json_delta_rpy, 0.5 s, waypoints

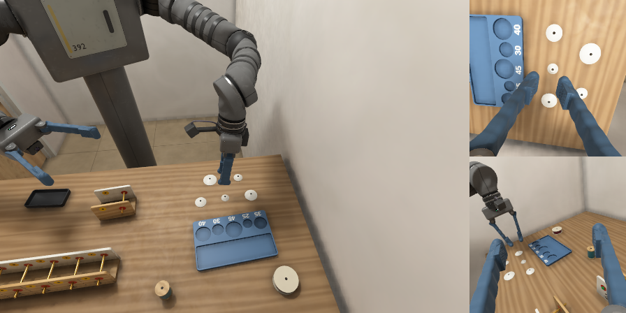R 489 -178 263, 82 57 -7, 57 -82 -4, 124. L 632 121 121, 3 -15 -99, -84 53 -11, 27. Camera 975 -107 644, -54 41 -74, 59 81 2

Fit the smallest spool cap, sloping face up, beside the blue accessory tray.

{"right": {"position": {"x": -0.1, "y": 0.0, "z": 0.0}, "rotation": {"roll": 0.0, "pitch": 0.0, "yaw": 0.1}}, "left": {"position": {"x": 14.7, "y": 8.5, "z": -65.0}, "rotation": {"roll": 8.7, "pitch": 2.0, "yaw": -5.6}}}
